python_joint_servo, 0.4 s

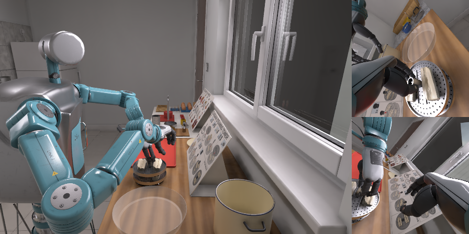R joints 51 57 -39 128 61 -48 14, 499 -139 212, 30 31 -90, 63 65 44, 40, tips 15 19 124, 21 74 125, 4 75 125. L joints 87 26 -90 116 54 -57 16, 438 -27 108, 21 6 -98, -23 97 1, 17, tips 15 -30 124, 22 -62 126, 4 -62 125. Torso joints 241. Base. Camera 341 -912 573, 23 93 -29, 97 -24 1
right.servo_j([0.884, 1.003, -0.681, 2.242, 1.059, -0.830, 0.245])
right.gripper.move(0.040)
right.move_thumb(0.015, 0.019, 0.124)
right.move_index(0.021, 0.074, 0.125)
right.move_middle(0.004, 0.075, 0.125)
left.servo_j([1.513, 0.446, -1.578, 2.022, 0.950, -1.001, 0.281])
left.gripper.move(0.017)
left.move_thumb(0.015, -0.030, 0.124)
left.move_index(0.022, -0.062, 0.126)
left.move_middle(0.004, -0.062, 0.125)
torso.move(0.241)
base.move(0.000, 0.000, 0.000)

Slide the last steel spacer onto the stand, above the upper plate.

left.servo_j([1.505, 0.445, -1.582, 2.024, 0.938, -0.999, 0.286])
left.gripper.move(0.002)
left.move_thumb(0.017, -0.042, 0.121)
left.move_index(0.021, -0.054, 0.123)
left.move_middle(0.004, -0.057, 0.123)
